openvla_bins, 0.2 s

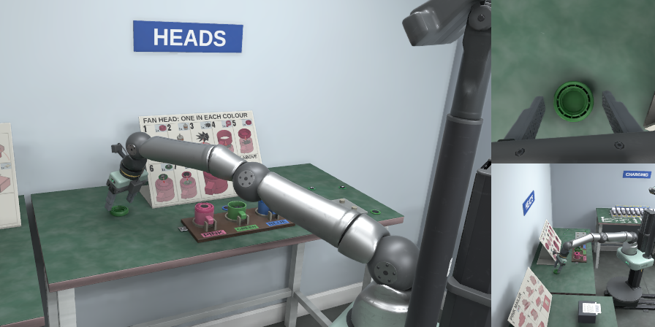R -384 118 1460, -39 75 53, 60 -22 77, 71. Base. Camera 644, 6 -94 -32

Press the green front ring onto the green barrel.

126 137 132 128 128 129 164 128 128 128
